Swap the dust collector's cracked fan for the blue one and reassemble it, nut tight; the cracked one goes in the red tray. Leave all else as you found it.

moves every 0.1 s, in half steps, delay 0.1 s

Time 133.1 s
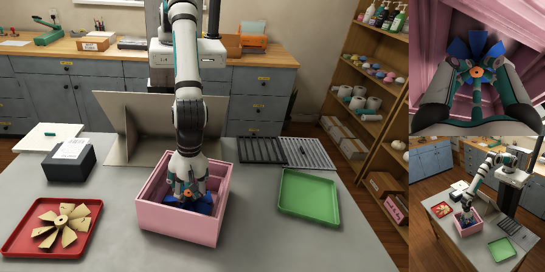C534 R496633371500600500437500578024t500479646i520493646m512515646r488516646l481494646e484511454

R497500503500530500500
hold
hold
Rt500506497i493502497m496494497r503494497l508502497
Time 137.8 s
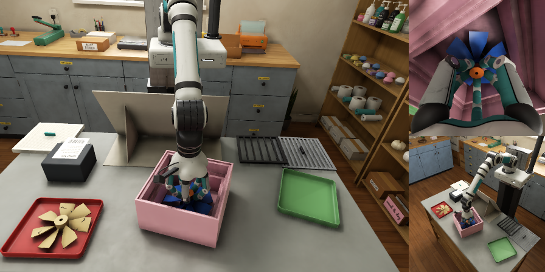C534 R496633371500600500513500599027t500478647i521493647m513517647r488518647l479493647e484511454

R497498503500602500500t500507496i490503495m494492494r506491494l511503494
R497498503500604500500t500507496i490504495m493492494r506490494l511503494
R497496503500604500500
R499496501500604500500
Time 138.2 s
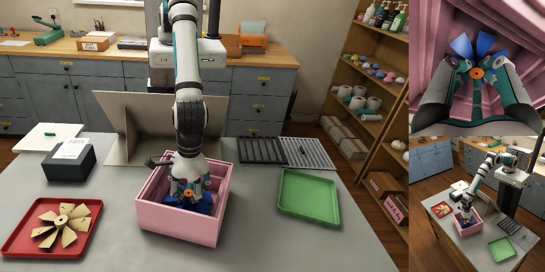C534 R496633371500600500574500567025t500480646i519493646m512516646r489517646l480494646e484511454

R499496501500604500500i491503495m494492495
R497496503499604499500
R497496503499604499500
R497496503501604499500
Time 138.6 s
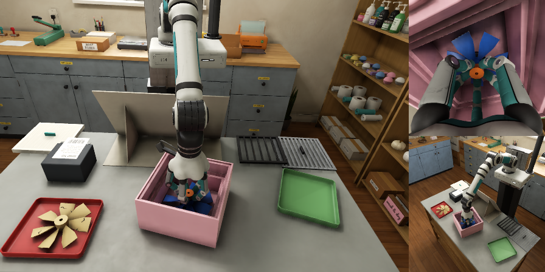C534 R496633371500600500600500494025t500480646i519494646m512516646r489517646l480494646e484511454

R497496503501604499500
R497496503500604500500
R497496503500602500500
R497496503500602500500
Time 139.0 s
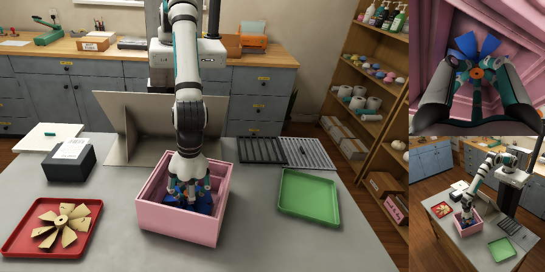C534 R496633371500600500566500425025t500480646i519494645m512516646r489517646l480494646e484511454

R497496503500604500500
R497496503500604500500r504490495
R497496503500604500500
R497496503499604499500
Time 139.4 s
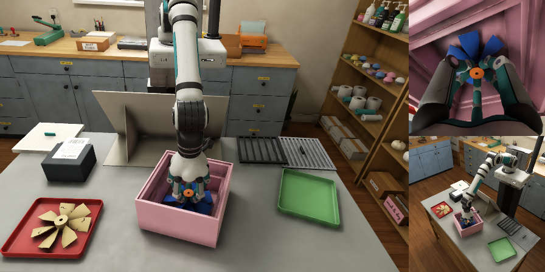C534 R496634371500600500493500400025t500480646i519493646m512516646r489517646l480494646e484511454

R497496503499604499500
R497496503501604499500
R497496503501604499500
R497496503500604500500
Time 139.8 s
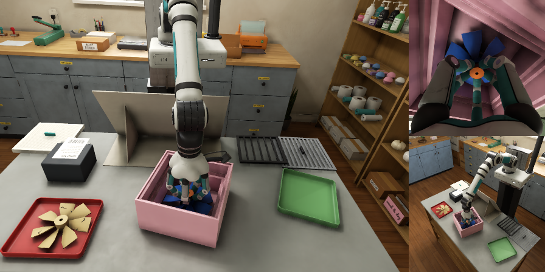C534 R496634371500600500424500435025t500480646i519493646m512516646r489517646l480494646e484511453

R497496503500604500500
R497496503500604500500
R497496503500604500500
R498496504500604500500m493493495r504490495
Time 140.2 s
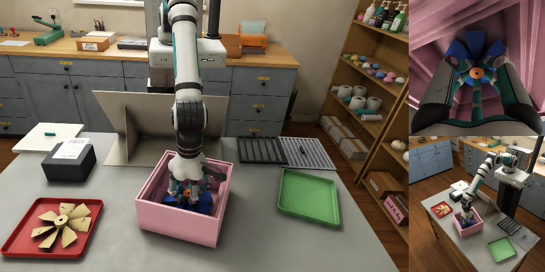C534 R496634371500600500400500508025t500479646i519493646m512516645r489517646l480493646e483511453

R498496504500604500500
R497496503500602500500
R497496503500602500500
R497496503500576500500
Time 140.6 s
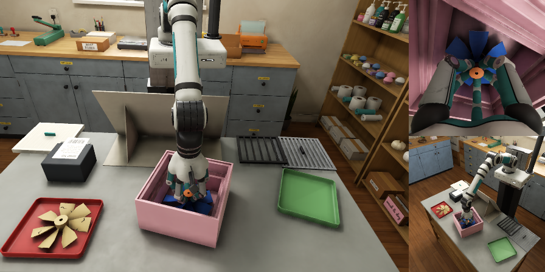C534 R496634371500600500435500576025t500479646i519493646m512516645r488516646l480493646e483511453

R499496501500534500500
R499496501500508500500t500506498i493503497m495495497r503492496l509503496
Rt500504498i495503498m496497498r502494497l507502497
hold
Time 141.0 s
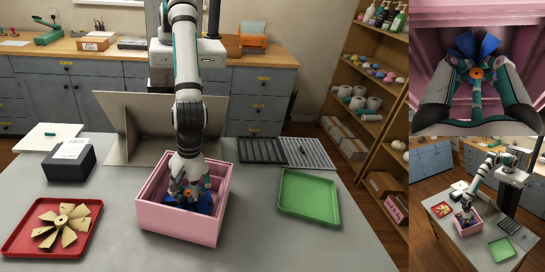C534 R496634371500600500465500594025t500479646i519493645m512516645r488516646l480493646e483511453

Ri494502497
Rt500503499i496501498m497497498r502495498l505502498
Rt500501499i499500499m499499499r501499499l502500499
R498496504500498500500t500499500i501500500m501500500r500501500l499500500
R498496504500494500500m501501500
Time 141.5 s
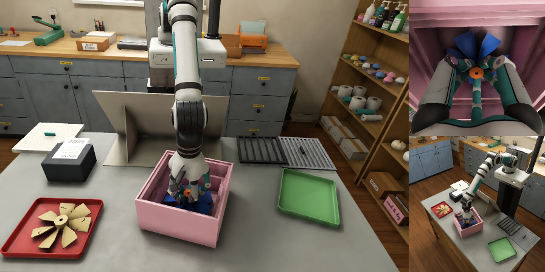C534 R496633371500600500465500594026t500478646i520493646m512517646r488517646l479493646e484511453

R499496501500480500500t500499500i501500500r499501500l499500500
R499498501500446500500t500499500i501500500m501501500
R497498503500414500500t500498500i502499500m501501500r499501500l498500500
R497498503499400499500t500499500m501501500r499501500
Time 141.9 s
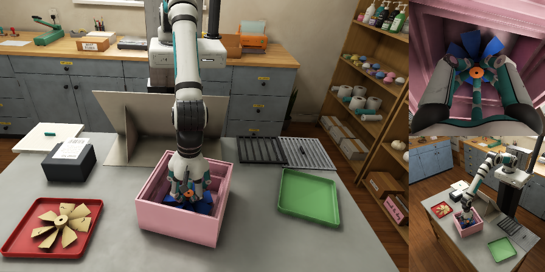C534 R496633371500600500439500579030t500477646i522493646m513518646r487518646l478492647e484511453

R499498501499396499500r499501500
R499498501500396500500t500499500m501502500r499502500
R499498501500396500500i501500500
R499498501500396500500l499500500
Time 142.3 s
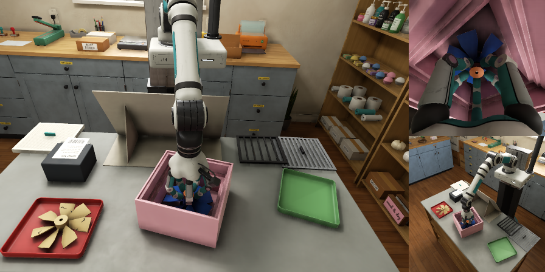C534 R496633371500600500401500513033t500475646i523492646m514519646r486520646l476492647e484511453

R497498503500396500500m501501501
R497498503500396500500
R499498501500396500500
R499498501500396500500
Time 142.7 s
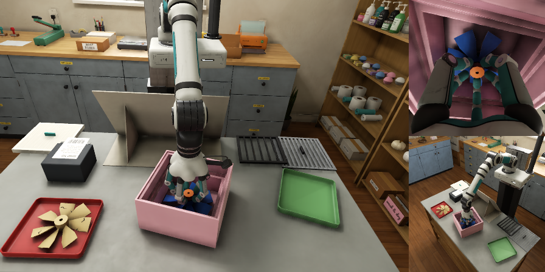C534 R496633371500600500421500438035t500475646i524492646m515521647r486520646l476492647e484511453

R500498503500398500500
R497498503500398500500
R497498503500396500500
R499498501500396500500
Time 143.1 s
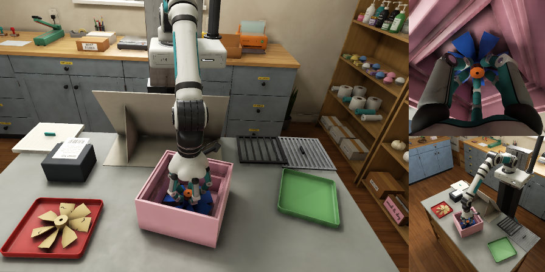C534 R496633371500600500488500401035t500475646i524492646m515521647r486520646l476492647e484511454

R499498501500396500500
R499498501500396500500
R499498501500398500500
R499498501500398500500
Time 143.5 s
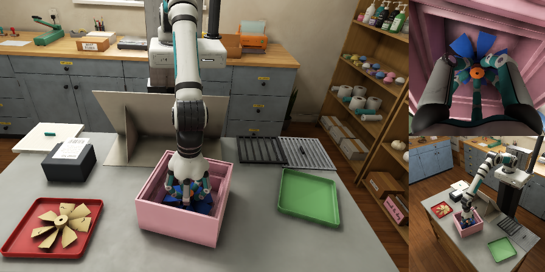C534 R496633371500600500562500422035t500475646i524492646m515521647r486520646l476492647e484511453

R497498503500396500500
R497498503500396500500
R499498501500396500500
R500498503500396500500
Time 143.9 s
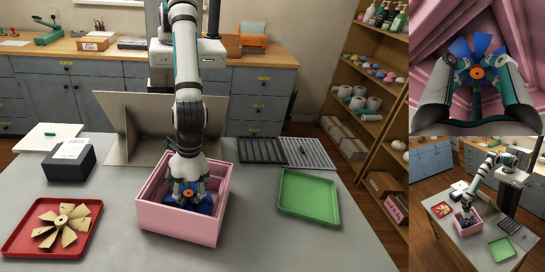C534 R496633371500600500599500489035t500475646i524492646m515521647r486520646l476492647e484511453

R500498503500396500500
R499496501500396500500
R497496503500396500500
R497498503499398499500
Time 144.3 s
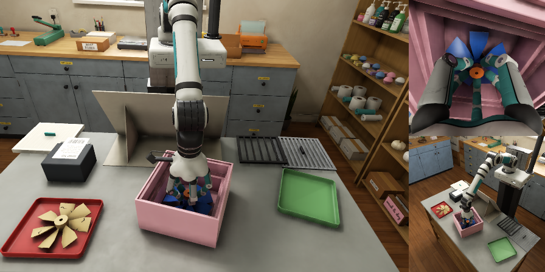C534 R496633371500600500577500563035t500475646i524492646m515521647r486520646l476492647e484511453

R499498501499398499500
R499498501500398500500
R499498501500428500500
R497498503500470500500
